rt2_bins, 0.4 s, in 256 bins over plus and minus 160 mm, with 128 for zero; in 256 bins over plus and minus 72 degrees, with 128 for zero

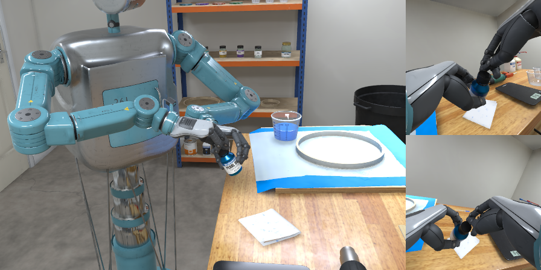R 497 54 205, 18 58 -80, 90 22 37, 0, tips 21 57 117, 25 61 127, 5 32 112. L 501 91 159, 68 -36 -64, -72 -50 -48, 34, tips 17 -19 124, 20 -69 125, 4 -68 124. Camera 1312 -589 660, -75 54 -37, 60 80 -4

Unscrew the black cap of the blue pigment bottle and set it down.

0 129 108 127 140 136 121 255 128 129 127 128 128 128 127 126 127 135 152 119 118 136 130 206 128 128 128 128 128 128 128 128 128
